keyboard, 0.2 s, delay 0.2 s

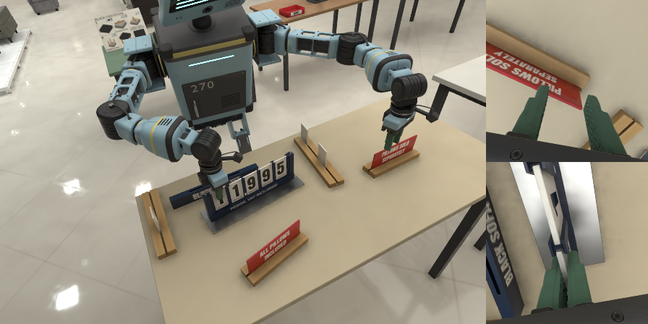R -162 702 628, -1 100 0, 50 0 -86, 4. L 427 667 766, 0 100 0, -76 0 -65, 40. Base. Camera 811, -8 67 74, 99 12 0

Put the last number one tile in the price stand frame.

R> x4
